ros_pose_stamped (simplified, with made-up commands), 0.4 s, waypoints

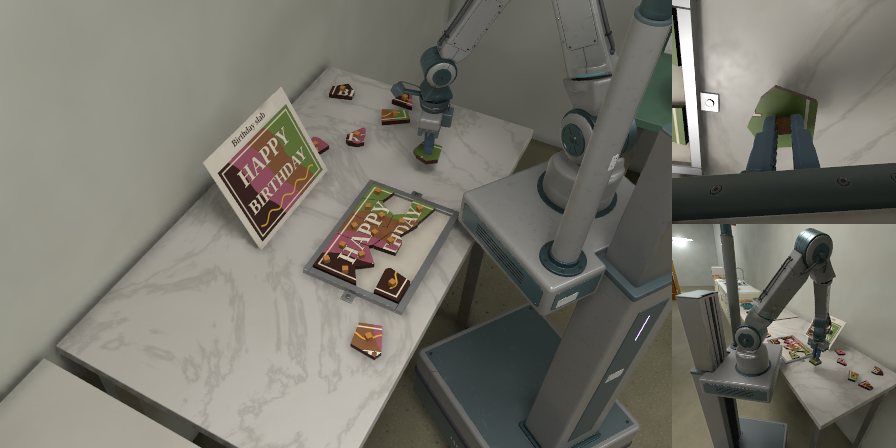R 367 175 80, 1 -1 -100, 74 -67 1, 12. Base. Camera -635 915 1124, 61 -30 -73, -45 -90 0
pose: {position: {x: 0.3675, y: 0.1746, z: 0.0796}, orientation: {x: 0.914, y: 0.405, z: 0.001, w: 0.006}}
gripper: {position: 0.0123}
base: {forward: 0.0000, left: 0.0000, turn_left: 0.000}

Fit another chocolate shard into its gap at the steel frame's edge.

pose: {position: {x: 0.3024, y: 0.2755, z: 0.0730}, orientation: {x: 0.929, y: 0.369, z: 0.001, w: 0.003}}
gripper: {position: 0.0113}
